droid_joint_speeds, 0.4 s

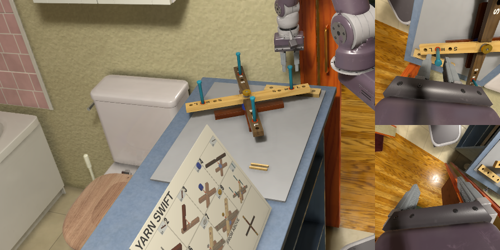R joints -9 -5 24 124 0 38 10, 319 -146 311, 0 0 -100, 0 100 0, 94. L joints 7 22 35 104 0 18 -35, 390 230 163, 0 0 -100, 46 89 0, 31. Torso joints 867. Base. Camera -1062 898 1078, 81 -15 -57, -29 -94 -16

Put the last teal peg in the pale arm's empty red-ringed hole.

[0.00, 0.00, 0.00, 0.00, 0.00, 0.00, 0.00, 0.00, 0.00, -0.28, -0.15, 0.13, 0.00, 0.31, 0.00, 0.67, 0.000, 0.000, 0.000, 0.000]
